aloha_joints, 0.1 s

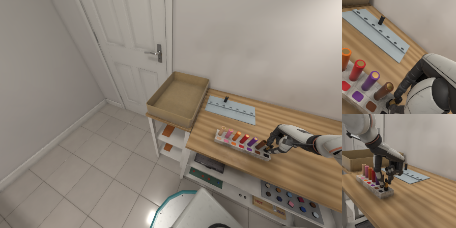R joints 4 -9 128 24 39 -64, 530 55 72, 0 0 -100, 90 44 0, 5, tips 22 47 177, 23 84 178, 9 62 105, -14 57 94, -30 56 85. Torso joints 347. Base. Camera -5 213 611, 46 48 -75, 72 -70 0
[0.070, -0.163, 2.226, 0.414, 0.680, -1.119, 0.04, 0.022, 0.047, 0.177, 0.023, 0.084, 0.178, 0.009, 0.062, 0.105, -0.014, 0.057, 0.094, -0.030, 0.056, 0.085, 0.347, 0.000, 0.000, 0.000]

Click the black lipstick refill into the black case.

[0.069, -0.163, 2.226, 0.412, 0.681, -1.116, 0.00, 0.022, 0.051, 0.177, 0.023, 0.078, 0.178, 0.009, 0.062, 0.105, -0.014, 0.057, 0.093, -0.030, 0.056, 0.085, 0.347, 0.000, 0.000, 0.000]
